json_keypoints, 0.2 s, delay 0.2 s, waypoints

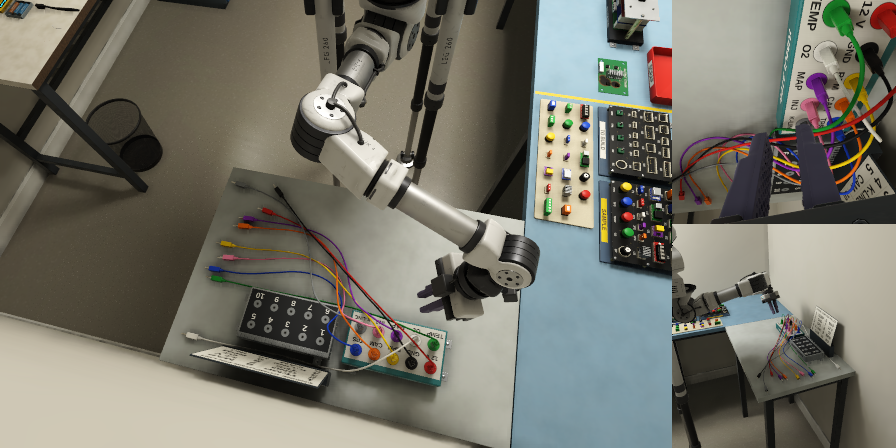R 781 88 152, 10 -46 -88, 99 15 3, 19. Base. Camera 967 -36 952, -39 -7 -92, -6 100 -5
{"arm": {"points": [769.1, 143.0, 258.0, 761.8, 84.8, 151.5, 800.1, 90.5, 152.9]}, "base": [0.0, 0.0, 0.000]}

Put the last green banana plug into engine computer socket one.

{"arm": {"points": [744.9, 53.3, 318.6, 721.6, 34.5, 200.7, 757.1, 19.0, 202.6]}, "base": [-0.4, 0.0, 0.000]}
